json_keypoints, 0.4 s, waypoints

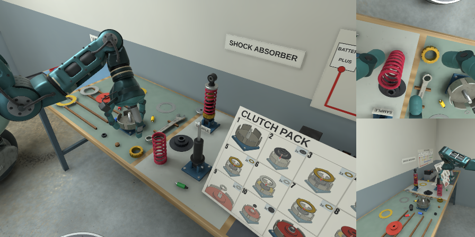R 365 -191 993, 0 0 -100, 45 89 0, 77, tips 0 -50 152, 39 22 152, -39 22 152. Base. Camera -50 -608 1442, 69 41 -60, 51 -86 0
{"arm": {"points": [364.6, -190.9, 1113.3, 343.2, -233.8, 993.1, 386.6, -147.3, 993.5], "thumb": [0.0, -50.5, 152.4], "index": [38.9, 22.5, 152.4], "middle": [-38.8, 22.4, 152.4]}, "base": [0.0, 0.0, 0.000]}

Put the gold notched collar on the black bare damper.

{"arm": {"points": [395.7, -135.3, 1047.7, 385.9, -184.4, 927.5, 406.9, -85.2, 928.0], "thumb": [0.0, -49.0, 152.3], "index": [42.3, 24.5, 152.1], "middle": [-42.2, 24.5, 152.0]}, "base": [0.1, 0.0, 0.000]}
